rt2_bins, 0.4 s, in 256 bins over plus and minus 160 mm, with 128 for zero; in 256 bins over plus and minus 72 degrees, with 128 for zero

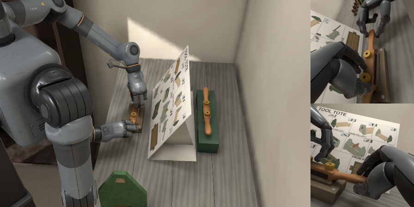R 388 -54 65, 69 -7 -72, 51 -66 55, 21, tips 17 28 124, 25 63 125, 6 66 125, -13 41 65. L 507 34 82, -1 1 -100, 38 92 1, 31, tips 17 -23 123, 26 -70 124, 6 -70 124, -13 -41 64. Base. Camera -188 -747 1063, 53 50 -69, 69 -72 0

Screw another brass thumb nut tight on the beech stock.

0 128 128 128 128 128 128 206 128 128 128 128 128 128 128 128 128 128 128 128 128 126 128 128 128 209 173 128 128 128 128 128 128 128 128 128 128 128 128 128 128 128
